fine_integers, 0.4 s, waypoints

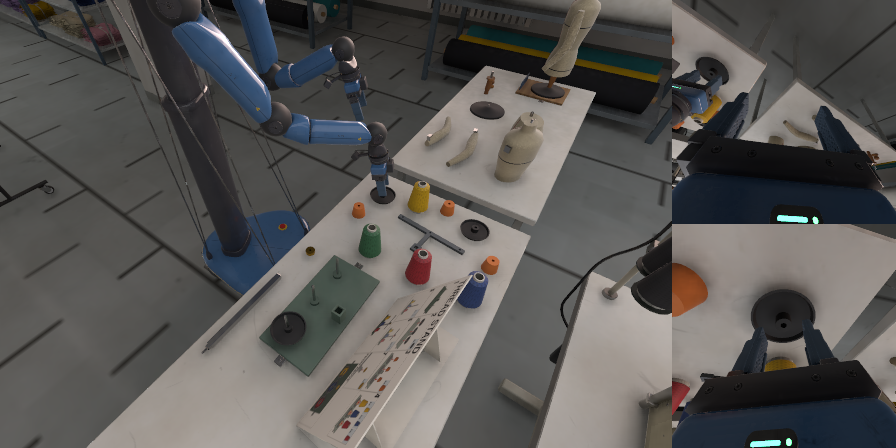R 592 -69 45, 20 -2 -98, 8 100 0, 50. L 478 146 225, 31 0 -95, 0 100 0, 94. Base. Camera 585 -1036 884, -12 67 -74, 99 16 -1
59226,-6916,4509,1138,29328,-110,5046,47795,14649,22516,46,28312,41,9400,0,0,0

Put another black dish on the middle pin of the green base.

59194,-6882,2089,1133,29314,-102,1046,47801,14631,22515,47,28314,47,9400,-3,-7,1
